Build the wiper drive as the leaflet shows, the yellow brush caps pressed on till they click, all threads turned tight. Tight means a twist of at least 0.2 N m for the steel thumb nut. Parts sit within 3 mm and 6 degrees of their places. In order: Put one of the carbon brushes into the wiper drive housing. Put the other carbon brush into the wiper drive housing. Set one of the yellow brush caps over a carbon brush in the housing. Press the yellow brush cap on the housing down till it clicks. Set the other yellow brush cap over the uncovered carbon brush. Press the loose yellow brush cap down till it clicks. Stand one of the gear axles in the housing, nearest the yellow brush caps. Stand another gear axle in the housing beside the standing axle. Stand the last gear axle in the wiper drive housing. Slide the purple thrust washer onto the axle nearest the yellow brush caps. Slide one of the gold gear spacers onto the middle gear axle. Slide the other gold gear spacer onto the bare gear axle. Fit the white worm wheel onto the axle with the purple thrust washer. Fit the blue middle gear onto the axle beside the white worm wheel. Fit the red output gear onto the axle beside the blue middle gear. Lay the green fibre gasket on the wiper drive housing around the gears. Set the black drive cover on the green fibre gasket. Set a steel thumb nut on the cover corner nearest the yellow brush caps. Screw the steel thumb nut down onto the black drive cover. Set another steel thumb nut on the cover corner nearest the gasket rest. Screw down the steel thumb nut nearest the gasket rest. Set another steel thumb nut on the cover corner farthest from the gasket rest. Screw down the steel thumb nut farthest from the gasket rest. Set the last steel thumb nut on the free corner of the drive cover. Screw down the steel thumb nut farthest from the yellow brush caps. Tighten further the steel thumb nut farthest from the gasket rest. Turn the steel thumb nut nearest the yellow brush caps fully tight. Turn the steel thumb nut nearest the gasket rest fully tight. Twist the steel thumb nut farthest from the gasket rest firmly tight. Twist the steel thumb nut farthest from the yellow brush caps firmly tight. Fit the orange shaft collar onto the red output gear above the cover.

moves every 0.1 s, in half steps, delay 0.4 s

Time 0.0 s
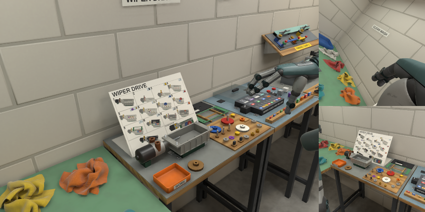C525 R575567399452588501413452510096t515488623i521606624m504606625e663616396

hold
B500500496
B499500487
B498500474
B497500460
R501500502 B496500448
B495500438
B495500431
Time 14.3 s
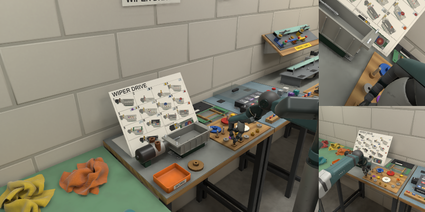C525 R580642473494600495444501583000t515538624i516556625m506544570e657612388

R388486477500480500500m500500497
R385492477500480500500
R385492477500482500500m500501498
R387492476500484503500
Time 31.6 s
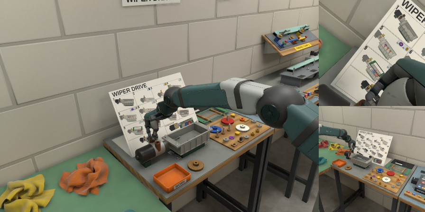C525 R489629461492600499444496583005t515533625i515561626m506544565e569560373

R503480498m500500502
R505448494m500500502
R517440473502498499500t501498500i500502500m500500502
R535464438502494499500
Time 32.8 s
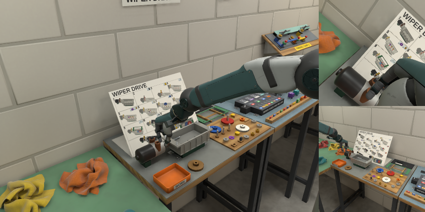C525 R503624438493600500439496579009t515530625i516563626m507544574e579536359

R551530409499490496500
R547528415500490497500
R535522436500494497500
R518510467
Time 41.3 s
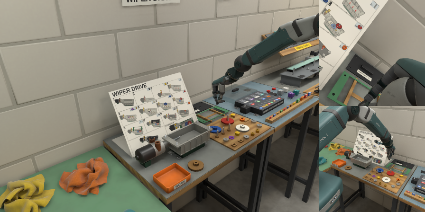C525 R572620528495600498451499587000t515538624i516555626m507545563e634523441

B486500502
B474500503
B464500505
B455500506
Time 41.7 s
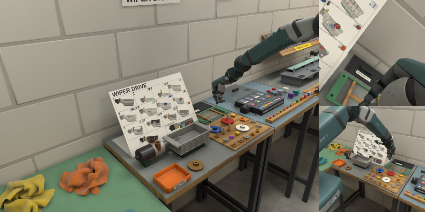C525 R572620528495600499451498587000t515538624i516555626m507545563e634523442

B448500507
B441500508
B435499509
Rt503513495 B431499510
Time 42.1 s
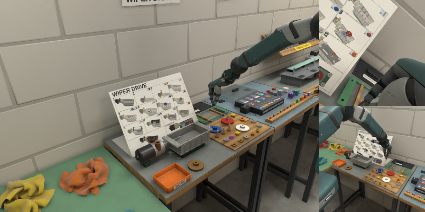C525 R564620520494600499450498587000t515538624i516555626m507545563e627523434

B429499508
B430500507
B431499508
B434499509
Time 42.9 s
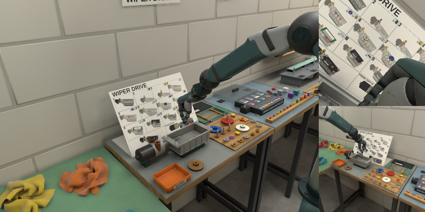C525 R522620476494600499446498584000t516538624i516555626m507545563e589523393

B469500505
B480500503
B490500502
hold
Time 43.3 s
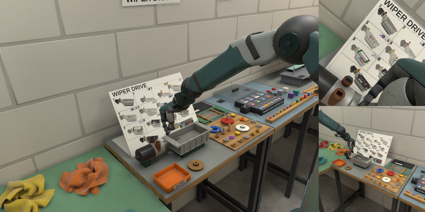C525 R504620455495600499445498583000t516538624i516555626m507545563e572523374

hold
hold
hold
hold
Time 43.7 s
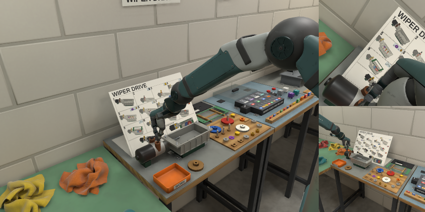C525 R497620446495600499444498583000t516538624i516555626m507545563e566523366

hold
R499508513500502500500
R497514524
R496520532500502500500
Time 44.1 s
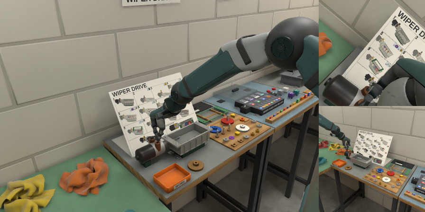C525 R497620446495600499444498583000t516538624i516555626m507545563e566523366

R495518531501502502500
R498512518501502502500
R500504507
hold
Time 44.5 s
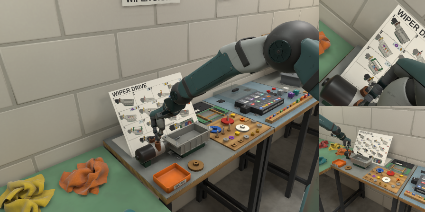C525 R496622449495600499444498583000t516538624i516555626m507545563e565526367

hold
hold
R500502500
R500506500
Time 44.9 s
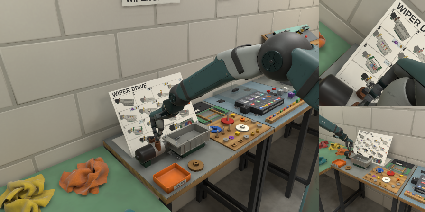C525 R496624453494600499445498584000t516538624i516555626m507545563e564530370

R500508500
R500506500
R502506499
R502506499t501512496
R500506500
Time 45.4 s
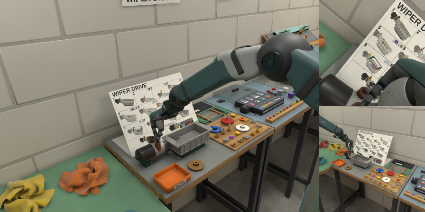C525 R496625453494600499445497584000t516538624i516555626m507545563e564531370

R500506500
R500506500
R502506499
R502506499
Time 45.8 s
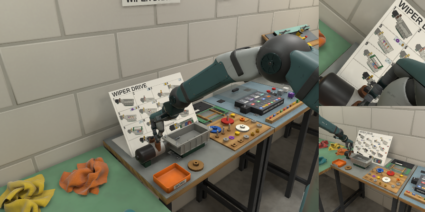C525 R496627453494600499445497584000t516538624i516555626m507545563e564532370

R502506499
R500506500
R500506500
hold
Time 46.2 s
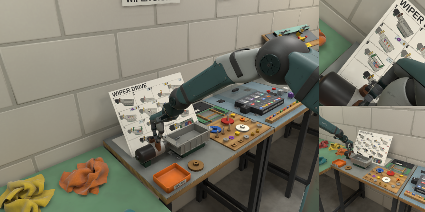C525 R496628453494600499445497584000t515538624i516555626m507545563e564532370

hold
hold
Rt500506498i501493497
Rt501500500i500499500
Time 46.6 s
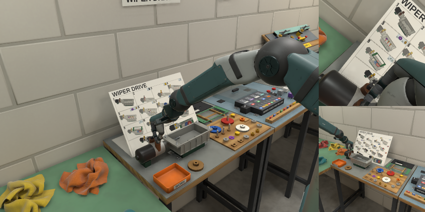C525 R496629453494600499445497584000t515538624i516555626m507545563e564533371

Rt500498500i500502500
Rt500496500i499504500
Rt500495500i499506499m500500502
Rt500495500m500501504
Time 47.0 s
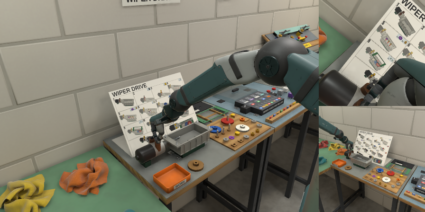C525 R496629453494600499445497584000t515537624i516555626m507545563e564533371

Rt500499500i500503500m500500505
Rm499498507
R500498500t500501500
Ri500499500m500499504
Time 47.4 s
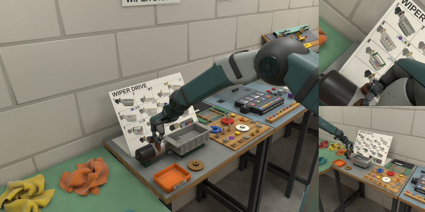C525 R496629453494600499445497584005t515532624i516560625m507545564e564533371

R502480499m500500502
R506450498m500500502
R527440493500502500500t500491500i500509500m500500502
R564460486499506498500
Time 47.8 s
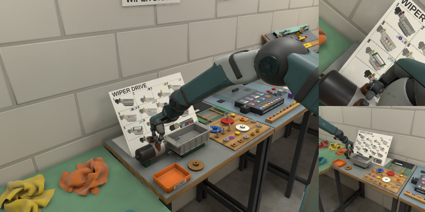C525 R496629453494600499445497584006t515532624i516562626m506543571e564533371

R590488482499508498500
R601506479500508497500
R601518479500510497500
R601522479500510497500i499500500
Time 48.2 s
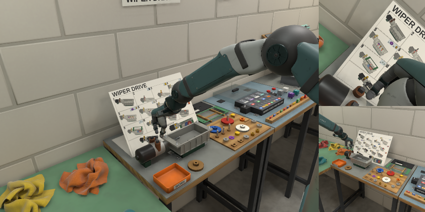C525 R499620452494600500446497584012t515528624i516566626m506543574e566527369

R602522481498510497500
R605520481498512497500
R604522480499512498500
R602522481500512497500
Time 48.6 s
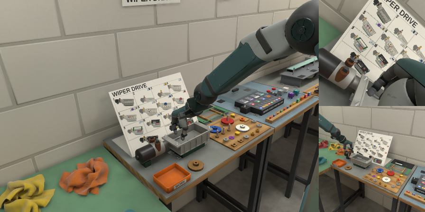C525 R517621449495600500451497587019t515523624i516571626m506543574e575516366

R602522481500512497500
R605522481498514497500
R605522481498516497500
R604522480499516498500
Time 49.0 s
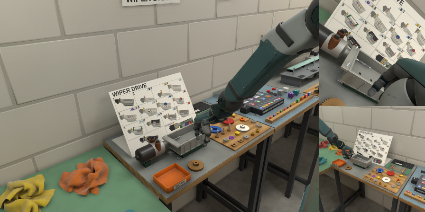C525 R541627444497600500460498592019t515523624i515571626m506543574e583510365

R600520482500516497500
R596520483500516497500
R574516486499512498500
R540508494
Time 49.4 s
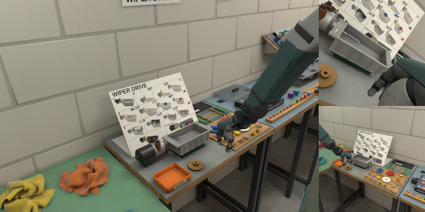C525 R562631439498600500470499595019t515523624i515571626m506543574e590507365

hold
hold
hold
hold
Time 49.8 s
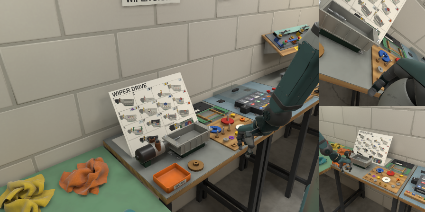C525 R578635436499600500479500598019t515523624i515571626m506543574e597506365

hold
B506500502
B516500506
B529500512
B540501516
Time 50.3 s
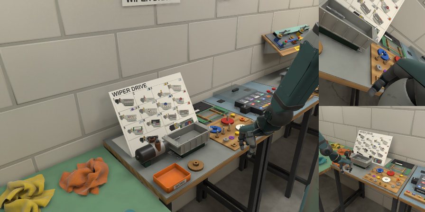C525 R579635436500600500479500598019t515523624i515571626m506543574e598506366

B550501520
R500500500 B558501522
R500500500 B563501524
B567502527
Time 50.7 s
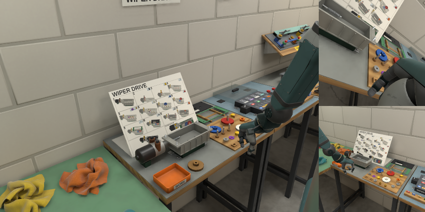C525 R581635442500600500477500597019t515523624i515571626m506543574e601506370

B569502528
B569502526
B565501524
R500500500 B560501523
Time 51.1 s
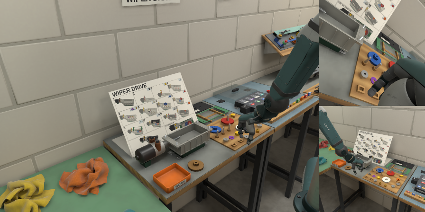C525 R586635460500600500470500596019t515523624i515571626m506543574e610506389

B554501521
B545501518
B534501513
R500498497 B523500509
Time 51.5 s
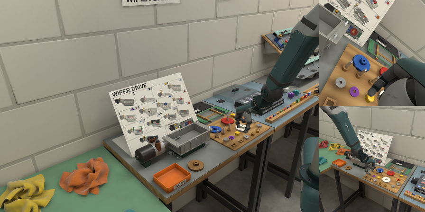C525 R590635481500600500463500593019t515523624i515571626m506543574e619506412

B511500504
hold
hold
hold
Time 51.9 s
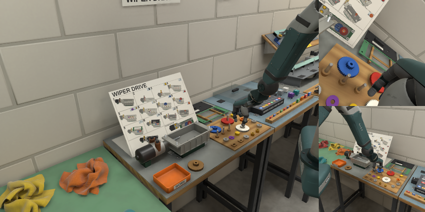C525 R591635494500600500459500591019t515523624i515571626m506543574e624506428

hold
R502518503497512510500
R502536503494524516500
R505546507492530520500
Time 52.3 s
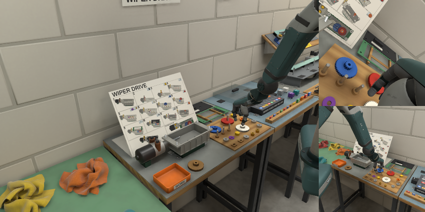C525 R591635495500600500458500591019t515523624i515571626m506543574e625506431

R505544507494530519500
R502528503497518512500
R501510502499508506500
hold
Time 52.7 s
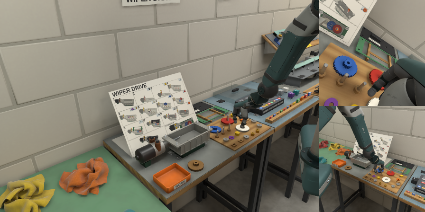C525 R591639496492600498469500595019t515523624i515571626m506543574e624508433

hold
hold
hold
R501512502
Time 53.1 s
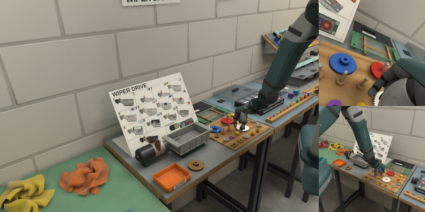C525 R591644497484599497480500598019t515523624i515571626m506543574e623513437

R501524502502498499500t500505500i500494500
R501530502
R502528499t500505500i500493500
R502516499t500504500i501493500
Rt500504500i501493500
R500500500t500502500i500496499
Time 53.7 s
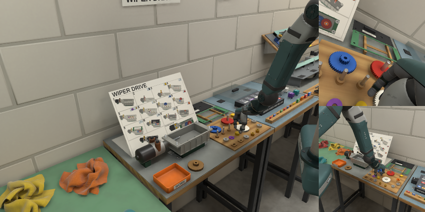C525 R591646497484599497480500598019t515523624i515570626m506543574e623515439

Rt501508498i501491497m500500498
Rt501514496i502486495m500500497
Rt502516495i503485495m500500497
R500496500t502518495i503484495m500500497
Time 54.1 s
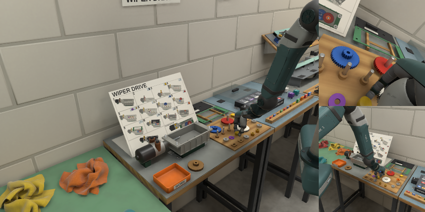C525 R591650497485599497479499598010t515528625i515563626m506543574e622517441

R500468500t501517495m500500497
R499436498i502484494m500500497
R485412493500496500500t501512497i501488496m500500497
R466410487500492500500t501508498i501492498m500500497
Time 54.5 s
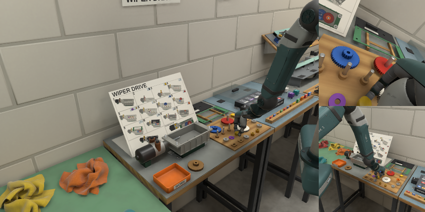C525 R591650497485599497479500598008t515529624i516561626m506544572e622517441

R438430478499486498500i501493498m500500497
R413454469499480498500m500500497
R398472465500478500500i501491497
R394482463500478500500t501510497i501489497m500501498
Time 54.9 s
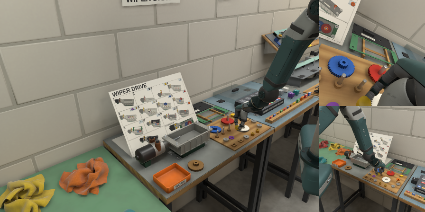C525 R590639496485599497478499598008t515530624i516561626m507544568e624509434

R394484463500478500500t502512496i502488496
R396486461500480500500t501514496i502487496
R395486460498480501500t501515496i502485495m500500499
R393486461500480500500t501517495i502484494
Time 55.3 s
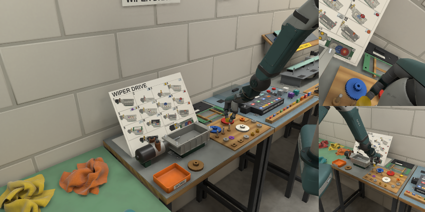C525 R577629492486599495468500595009t515529624i516561626m507544565e621504425

R393484461501480502500i503484494
R395484460501480502500
R395486460500482500500
R396486461500482500500
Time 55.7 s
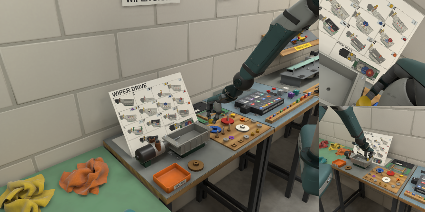C525 R553625483487599493452500588008t516530624i515561626m507545563e613505421

R396486461501484502500
R396484461500484503500
R396484459498484501500t502515496i502486496
R396486461500484500500t502517495i502485495
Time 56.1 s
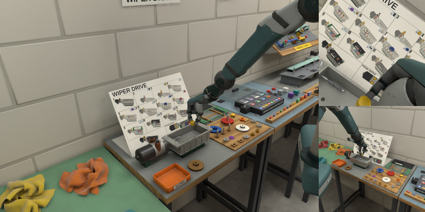C525 R532622476488599491440500580008t516530624i516560625m507545563e605508418

R396490461501486502500t502515496i502486495
R403500464501488502500t501516495i502484494
R430526471501492502500
R461548484501496502500
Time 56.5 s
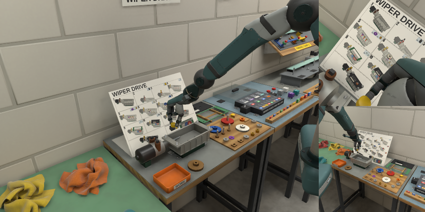C525 R511619468489599489431500572008t516530624i516561626m507545563e596514415

R485538493501498502500t501515496i502486496
Rt501510497i502491497
Rt500507498i501493498
hold
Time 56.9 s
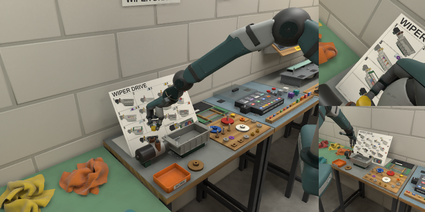C525 R492620461490599489424500565008t516530624i515561626m507545563e587523414

hold
R503498505500502500500m500500501
R504496509498504501500
R503500508
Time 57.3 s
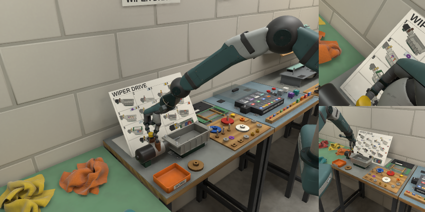C525 R490625460490599489424500565009t516530624i516561626m507545563e585526414

R502508503
R503512500
R502512499
R500510500
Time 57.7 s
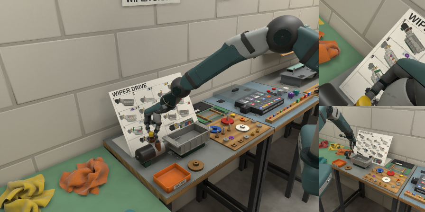C525 R490624461489599489425500566009t516529624i515561626m507545563e585526414

R500510500
R500510500
R500510500
R500510500
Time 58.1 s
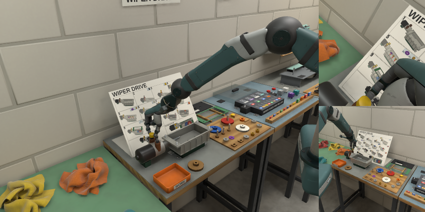C525 R490626462489599488425500566009t516529624i515561626m507545564e585527415

hold
Rt501509498i501491497
Rt501510498i502490497
Rt501512497i502488496m500500499
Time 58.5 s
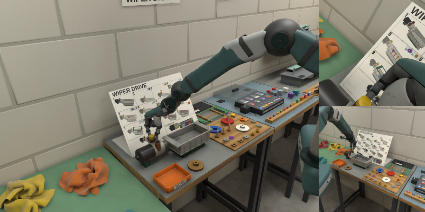C525 R490628462489599488425500566009t516529624i515561626m507545564e584529415

Rt501510497i502490497
Rt500504499i500496499m500501500
Rt500499500i500501500m500500501
Rt500497500i499503500
Rt500495500i500505500
hold
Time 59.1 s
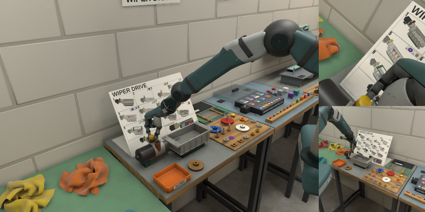C525 R490629462489599488425499566008t516530624i516561625m507545563e584529415

Rt500499500i500504500m500500502
Rm500498504
Rm500499507
R500488500m500498505
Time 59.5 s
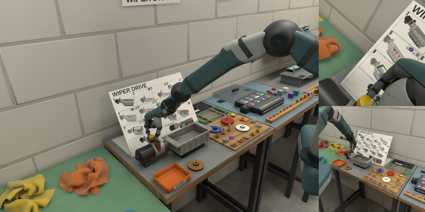C525 R490629462489599488425500566014t515526624i515565626m507545564e584529415

R502476499503498500500m500499504
R505472494m499500502
R510480490m499500502
R516492484m500501502
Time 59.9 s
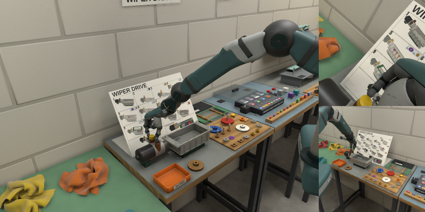C525 R490629462489599488425500566015t515525624i515568626m507543569e584529415

R519500479499500498500
R516506481
R507508490500500500500m500501501
R500514497
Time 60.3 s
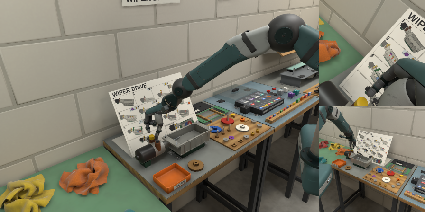C525 R491625460489599489424499565015t515525624i515568626m506542572e585525414

R500516500
R502522499
R502526499
R502528496i500502500
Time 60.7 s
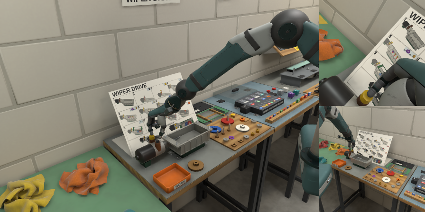C525 R494626457489599489424499565016t515525624i515568626m507543573e586523413

R502526496
R502516496i499504501
R502506496
R502494496i499504502
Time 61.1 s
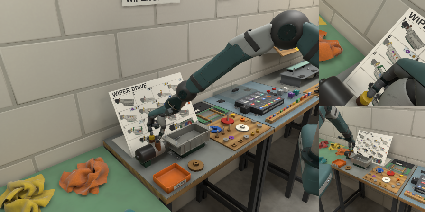C525 R494626458487599490424497565015t515525624i516566625m507544574e586523413

R502484496
R500484497
Ri500499499
R500498500i500498499
